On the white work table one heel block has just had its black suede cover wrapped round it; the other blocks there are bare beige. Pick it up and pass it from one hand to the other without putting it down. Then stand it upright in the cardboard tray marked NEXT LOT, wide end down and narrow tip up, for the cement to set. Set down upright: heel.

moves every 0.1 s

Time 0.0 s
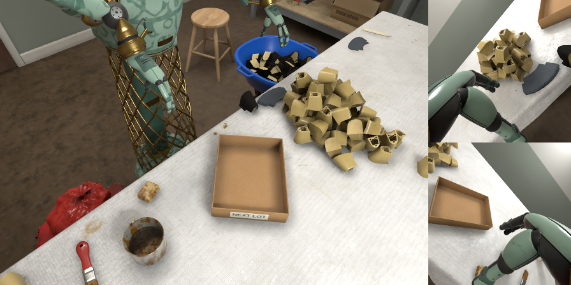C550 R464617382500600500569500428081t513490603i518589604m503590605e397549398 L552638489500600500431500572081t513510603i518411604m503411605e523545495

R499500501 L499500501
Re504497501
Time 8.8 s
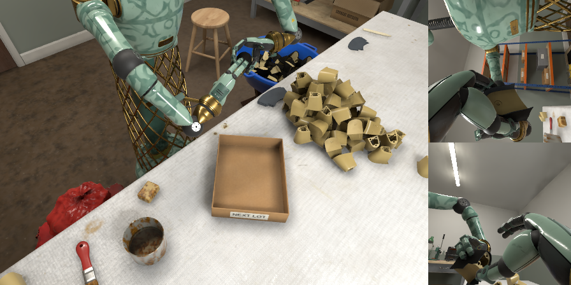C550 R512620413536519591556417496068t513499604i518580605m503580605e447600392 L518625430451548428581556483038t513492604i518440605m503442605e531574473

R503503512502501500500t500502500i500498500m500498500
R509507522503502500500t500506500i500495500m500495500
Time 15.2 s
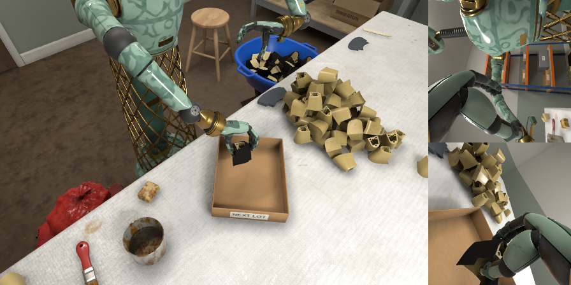C550 R520655372531594484593473524038t512506604i518556606m503556605e446585389 L526618441451548428581556483069t512502604i518420606m503420605e535570486

R495526503505500503500
R495531503506500503500
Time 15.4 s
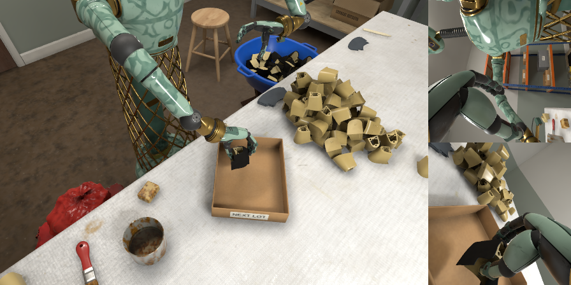C550 R519662373528595489594475523038t512506604i518556606m503556605e448589391 L526618441451548428581556483069t512502604i518420606m503420605e535570486

R496529503505500503500
R497520503
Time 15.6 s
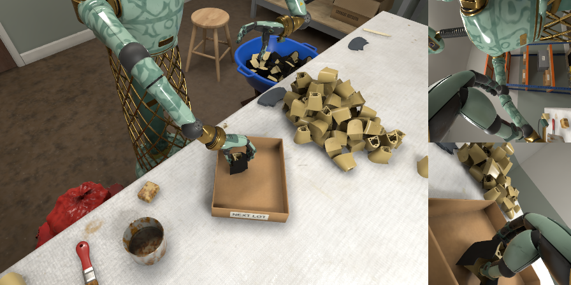C550 R519668373526596492594476523038t512506604i518556606m503556605e451597394 L526618441451548428581556483069t512502604i518420606m503420605e535570486

R497510503
R496503502
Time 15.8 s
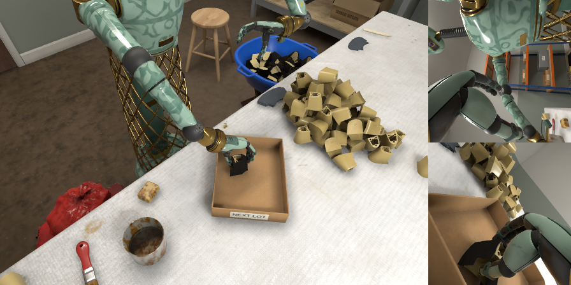C550 R519670373526596492594476523038t512506604i518556606m503556605e451600396 L526618441451548428581556483069t512502604i518420606m503420605e535570486

hold
hold
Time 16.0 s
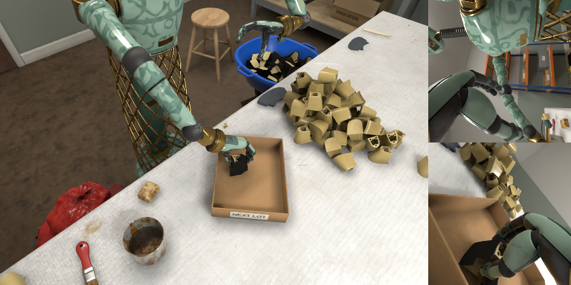C550 R519670373526596492594476523038t512506604i518556606m503556605e451601396 L526618441451548428581556483069t512502604i518420606m503420605e535570486

hold
hold
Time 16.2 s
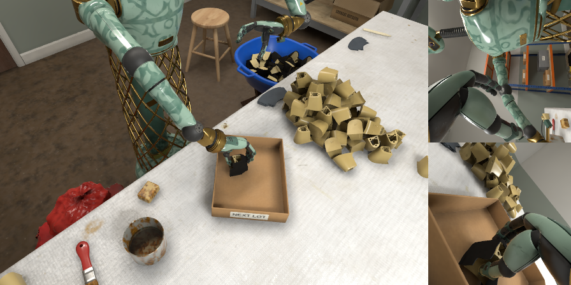C550 R519670373526596492594476523038t512506604i518556606m503556605e451601396 L526618441451548428581556483069t512502604i518420606m503420605e535570486

hold
hold
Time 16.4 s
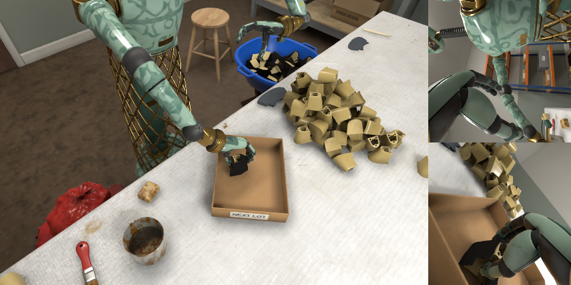C550 R519670373526596492594476523038t512506604i518556606m503556605e451601396 L526618441451548428581556483069t512502604i518420606m503420605e535570486

hold
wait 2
Rt500506500i500499500m500501500
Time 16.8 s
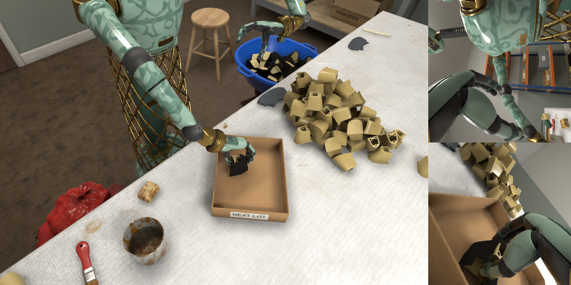C550 R519670373526596492594476523038t512506604i518556606m503556605e451601396 L526618441451548428581556483069t512502604i518420606m503420605e535570486

Rt500501500i500510501m500511501
Rt500496500i500520500m500519500
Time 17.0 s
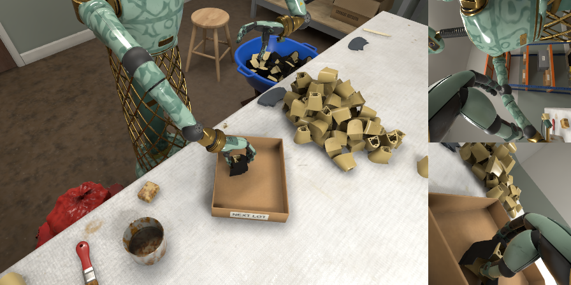C550 R519670373526596492594476523038t512506604i518557606m503557605e451601396 L526618441451548428581556483069t512502604i518420606m503420605e535570486

Rt500493500i499520499m500519500
Rm500513499
